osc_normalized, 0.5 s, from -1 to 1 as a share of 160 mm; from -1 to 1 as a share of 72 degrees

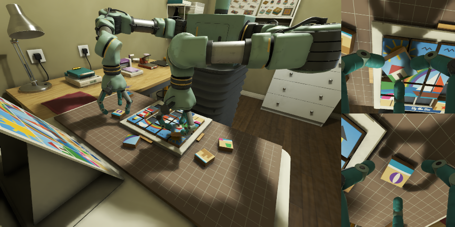R 533 -162 51, 0 -1 -100, 25 -97 1, 80, tips 0 -48 147, 42 24 147, -42 24 147. L 500 128 70, -1 1 -100, 65 -76 -1, 44, tips 0 28 133, 28 -14 133, -27 -13 133. Base. Camera 845 359 377, -68 -52 -52, -63 78 4

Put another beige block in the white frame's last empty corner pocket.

[0.000, 0.000, 0.000, 0.000, 0.000, 0.000, -0.11, 0.000, 0.000, 0.000, 0.000, 0.000, 0.000, 0.000, 0.000, 0.000, -0.166, 0.027, -0.062, -0.001, 0.004, -0.363, 0.59, 0.000, 0.000, 0.000, -0.006, -0.007, 0.000, 0.007, -0.001, 0.000, 0.000, 0.000, 0.000]
